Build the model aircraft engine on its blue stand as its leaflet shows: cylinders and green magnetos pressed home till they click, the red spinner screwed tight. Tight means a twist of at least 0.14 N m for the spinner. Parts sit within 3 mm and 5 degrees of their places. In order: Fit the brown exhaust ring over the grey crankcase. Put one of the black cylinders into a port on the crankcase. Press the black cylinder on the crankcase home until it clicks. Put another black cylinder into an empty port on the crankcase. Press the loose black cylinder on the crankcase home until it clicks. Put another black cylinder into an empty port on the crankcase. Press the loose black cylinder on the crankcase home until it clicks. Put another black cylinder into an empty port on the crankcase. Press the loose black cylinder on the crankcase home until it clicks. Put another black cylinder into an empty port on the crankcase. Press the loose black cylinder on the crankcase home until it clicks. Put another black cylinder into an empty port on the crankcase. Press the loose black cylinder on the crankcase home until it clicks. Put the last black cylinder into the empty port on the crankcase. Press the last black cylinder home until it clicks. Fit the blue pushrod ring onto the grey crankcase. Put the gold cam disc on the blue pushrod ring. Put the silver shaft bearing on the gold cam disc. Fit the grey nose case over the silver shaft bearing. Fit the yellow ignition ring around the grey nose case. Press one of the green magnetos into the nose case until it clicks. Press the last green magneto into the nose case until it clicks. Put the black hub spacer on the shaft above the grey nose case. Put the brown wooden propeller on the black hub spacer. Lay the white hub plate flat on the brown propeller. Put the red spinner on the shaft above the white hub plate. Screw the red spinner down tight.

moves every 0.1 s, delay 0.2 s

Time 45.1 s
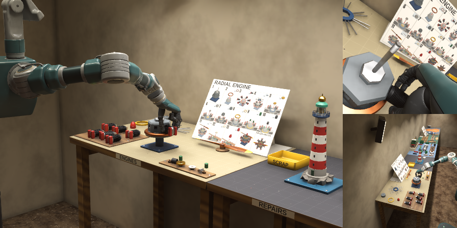C512 R496627772500600500583500556040t515519624i523573625m506574626r490542556l478541552e450553683

Rr500499507
Rr500499505l500500502
R499500499r500499503l500500502
R503499493501500500500r500500501
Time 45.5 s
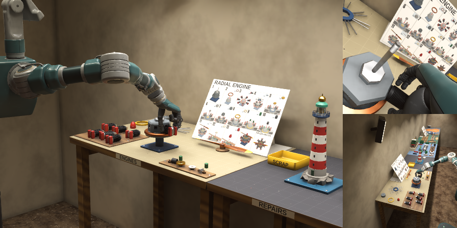C512 R496627772500600499583500556046t515516624i523577625m506577626r490541564l478539558e450553683

R508499486503500501500
R513499477504501503500l501499500
R514499471505502503500
R508499471505502503500
